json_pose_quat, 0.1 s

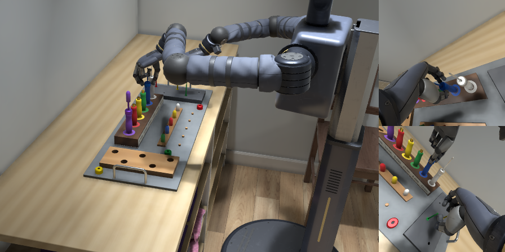R 540 -137 103, 11 6 -99, 87 47 13, 12, tips 18 27 106, 17 66 108, 7 43 74, -10 40 66, -21 40 59. L 625 36 140, -2 3 -100, -89 -45 0, 26, tips 15 -26 124, 23 -67 126, 7 -67 125, -10 -41 63, -22 -39 58. Base. Camera -101 1437 854, 31 -81 -50, -92 -39 5
{"right": {"position": [0.540, -0.137, 0.103], "rotation": [0.033, 0.511, 0.857, 0.056], "gripper": 0.012, "thumb": [0.018, 0.027, 0.106], "index": [0.017, 0.066, 0.108], "middle": [0.007, 0.043, 0.074], "ring": [-0.010, 0.040, 0.066], "little": [-0.021, 0.040, 0.059]}, "left": {"position": [0.625, 0.036, 0.140], "rotation": [0.007, -0.853, 0.522, 0.014], "gripper": 0.026, "thumb": [0.015, -0.026, 0.124], "index": [0.023, -0.067, 0.126], "middle": [0.007, -0.067, 0.125], "ring": [-0.010, -0.041, 0.063], "little": [-0.022, -0.039, 0.058]}, "base": [0.000, 0.000, 0.000]}

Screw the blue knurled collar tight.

{"right": {"gripper": 0.013, "ring": [-0.010, 0.041, 0.065], "little": [-0.021, 0.039, 0.059]}, "left": {"position": [0.626, 0.036, 0.140], "rotation": [0.002, -0.954, 0.300, 0.020], "ring": [-0.010, -0.041, 0.064], "little": [-0.022, -0.039, 0.059]}}
